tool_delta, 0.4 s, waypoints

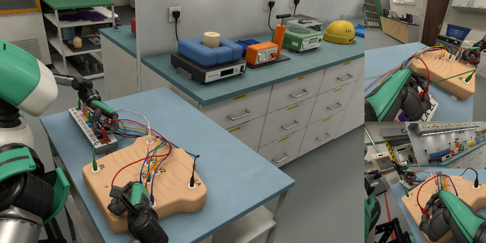R -149 603 557, -72 58 37, 38 -10 92, 1, tips 18 35 107, 18 57 108, 7 45 62, -10 43 56, -22 42 51. L -245 621 867, 0 68 -74, -100 1 0, 1, tips 17 -35 107, 18 -57 109, 7 -45 62, -10 -44 56, -22 -42 51. Base. Camera 1523, 3 53 84, 100 -5 0

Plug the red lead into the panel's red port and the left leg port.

R498500499501497500499t500509495i502492495m500500501r500500500l500500500 L497500502500500500499t501492496i502507497m500501501r500501500l501500500 B500500500
